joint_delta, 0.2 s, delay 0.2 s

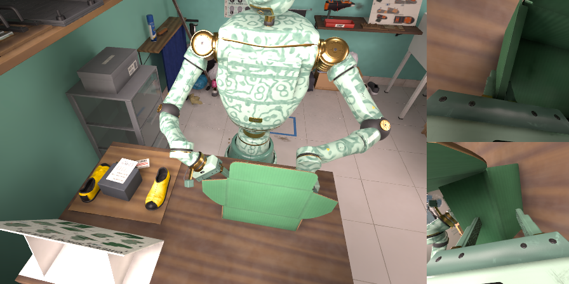R joints 41 27 -36 92 107 -94 62, 489 -79 104, -1 71 -70, 0 -70 -71, 73. L joints 53 40 -70 104 72 -96 90, 482 190 27, 27 0 -96, 2 -100 1, 9. Torso joints 326. Base. Camera 1017 1 838, -70 -16 -70, -21 98 -1

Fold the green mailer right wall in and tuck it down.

R617444347502399375725495 L499497498496497500501491 T499 B500500500
